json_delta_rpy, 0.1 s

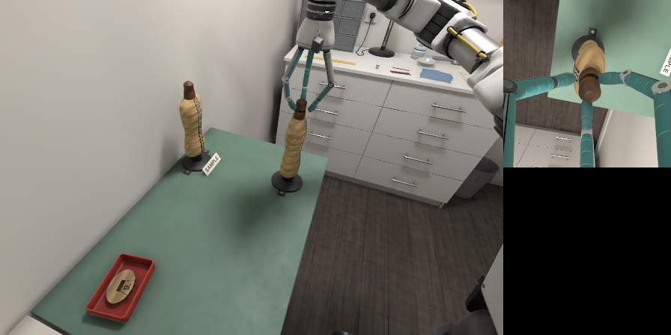R 412 -402 282, 0 0 -100, 92 -38 0, 34, tips 0 -24 200, 20 12 200, -20 11 199. Base. Camera 376 253 604, 18 -74 -65, -96 -28 5

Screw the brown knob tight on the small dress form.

{"arm": {"position": {"x": 0.9, "y": 0.0, "z": 0.4}, "rotation": {"roll": 0.3, "pitch": 0.2, "yaw": 1.9}}}
